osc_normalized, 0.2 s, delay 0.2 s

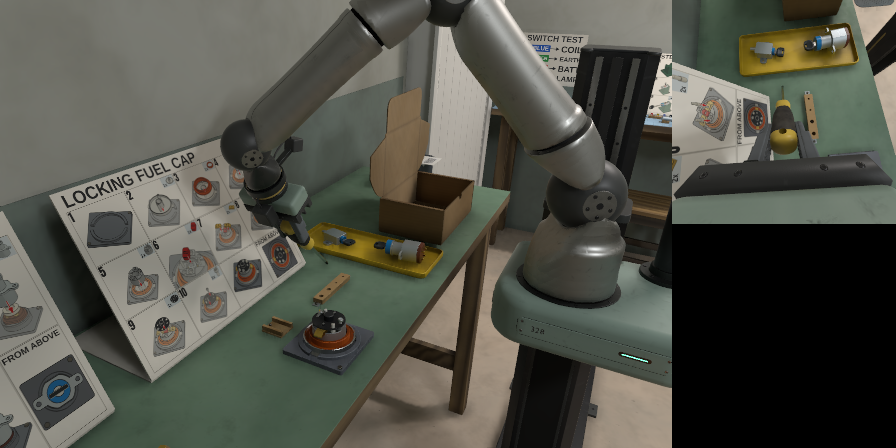R 188 -458 922, -52 1 -86, 2 100 0, 31. Base. Camera 915 37 1327, -80 -45 -40, -49 87 1

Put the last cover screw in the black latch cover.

[0.096, -0.002, -0.145, 0.008, -0.200, 0.000, 0.99, 0.000, 0.000, 0.000]
